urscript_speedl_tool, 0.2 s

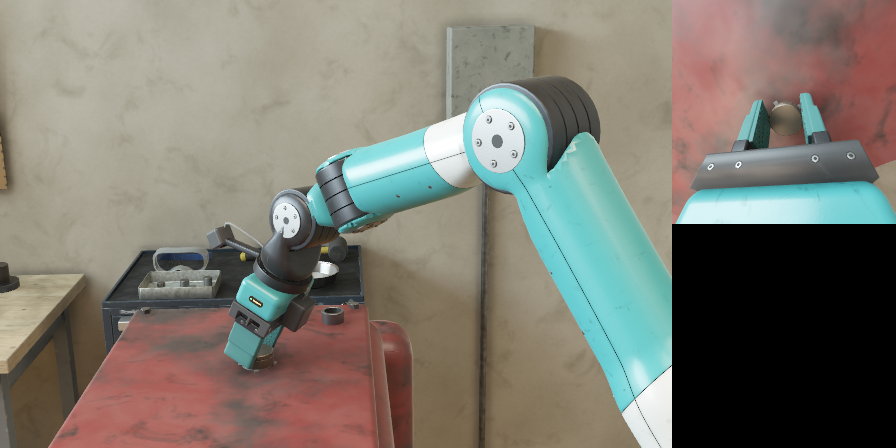R -115 416 980, -40 90 19, 42 0 91, 39. Camera 441, -1 26 97, 100 3 0

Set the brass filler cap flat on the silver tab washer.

speedl(in_tool([-0.001, 0.000, 0.004, -0.01, 0.00, 0.04]), a=5)
rq_move(70)
